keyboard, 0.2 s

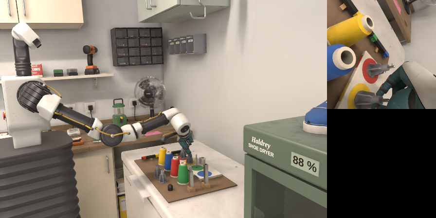R 107 481 1313, 40 91 10, -23 0 97, 4, tips 15 32 125, 16 58 126, 6 45 63, -10 43 56, -22 42 51. Base. Camera 545, -1 19 98, 100 4 0

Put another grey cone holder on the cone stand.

> z3 thumb 0 -5 1 index -1 5 1
